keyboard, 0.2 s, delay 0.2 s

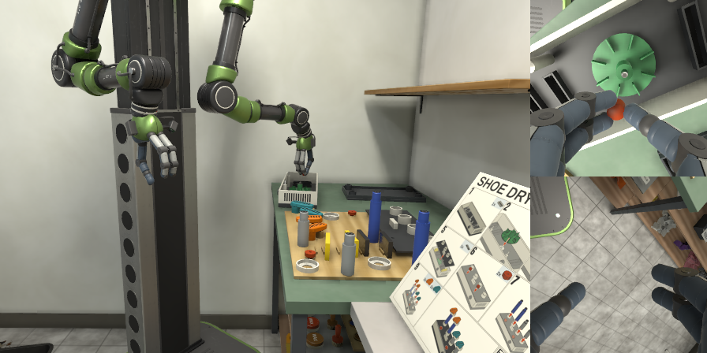R -249 179 858, 29 93 -23, 72 -37 -58, 60, tips 0 -39 145, 12 38 146, -12 38 146. L 163 282 1466, 1 100 -1, 62 0 78, 7, tips 0 13 145, 12 -10 147, -12 -12 147. Base. Camera 396, 0 21 98, 100 -1 0

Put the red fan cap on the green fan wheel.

L> d1 f2 x7
